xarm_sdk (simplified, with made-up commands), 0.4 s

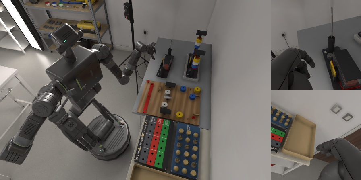R 380 -307 450, 0 0 -100, 100 0 0, 96, tips 15 -12 123, 21 106 124, 4 106 125, -13 107 122, -28 104 102. L 246 623 165, 44 17 -88, 33 -94 -1, 45, tips 15 -5 123, 15 -85 120, 7 -43 75, -10 -40 66, -21 -39 59. Base. Camera 743 -402 1126, -36 50 -79, 84 54 -5
right.set_servo_cartesian([380.3, -307.1, 449.7, 179.8, 0.2, 89.9])
right.set_gripper_position(850)
right.move_thumb(15.0, -12.0, 123.1)
right.move_index(21.1, 105.6, 124.2)
right.move_middle(4.0, 106.3, 125.3)
right.move_ring(-12.5, 106.7, 121.6)
right.move_little(-28.1, 104.4, 102.2)
left.set_servo_cartesian([245.8, 622.7, 165.1, -179.3, -28.3, 19.1])
left.set_gripper_position(394)
left.move_thumb(15.1, -4.5, 122.6)
left.move_index(15.0, -84.8, 120.0)
left.move_middle(6.5, -43.2, 74.8)
left.move_ring(-9.6, -39.9, 66.0)
left.move_little(-21.5, -39.3, 59.4)
base.move(0.0, 0.0, 0.0)

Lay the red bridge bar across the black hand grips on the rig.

right.set_servo_cartesian([380.3, -307.0, 449.6, 179.8, 0.2, 89.9])
left.set_servo_cartesian([271.5, 555.2, 156.9, -179.9, -22.1, -0.2])
left.set_gripper_position(277)
left.move_thumb(15.7, -15.3, 108.7)
left.move_index(15.8, -78.6, 108.9)
left.move_middle(6.3, -43.5, 75.0)
left.move_ring(-9.7, -40.3, 65.4)
left.move_little(-20.9, -39.6, 58.6)
